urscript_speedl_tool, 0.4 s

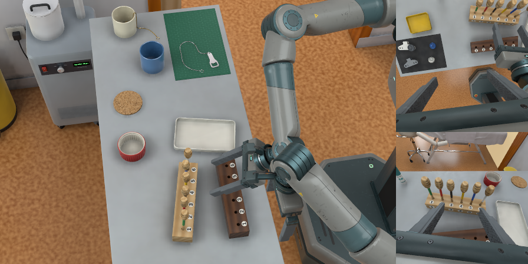R 82 1515 788, -71 70 4, 6 0 100, 90. L 229 1369 614, 0 100 0, -17 0 99, 128. Camera 1670, 2 85 53, 100 -2 0

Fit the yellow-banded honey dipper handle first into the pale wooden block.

speedl(in_tool([0.001, 0.000, -0.002, 0.00, 0.00, 0.00]), a=5) # right
rq_move(76) # right
speedl(in_tool([0.000, 0.000, 0.000, 0.00, 0.00, 0.00]), a=5) # left
rq_move(0) # left
